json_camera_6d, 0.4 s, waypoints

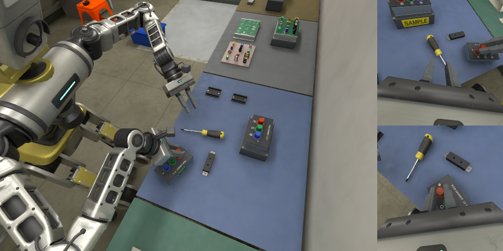R -38 88 698, 57 24 79, 44 72 -54, 18. L 10 -68 770, 48 86 18, -80 51 -32, 25. Base. Camera 1382, -4 -58 -81
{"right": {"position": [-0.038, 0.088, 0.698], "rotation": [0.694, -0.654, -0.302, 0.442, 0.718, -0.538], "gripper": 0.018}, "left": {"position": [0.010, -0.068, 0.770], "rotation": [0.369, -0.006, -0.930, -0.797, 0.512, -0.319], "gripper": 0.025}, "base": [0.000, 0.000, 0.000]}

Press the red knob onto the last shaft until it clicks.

{"right": {"position": [-0.038, 0.097, 0.711], "rotation": [0.694, -0.653, -0.303, 0.442, 0.719, -0.537], "gripper": 0.009}, "left": {"position": [0.010, -0.067, 0.770], "rotation": [0.369, -0.006, -0.930, -0.797, 0.512, -0.319], "gripper": 0.025}, "base": [0.000, 0.000, 0.000]}
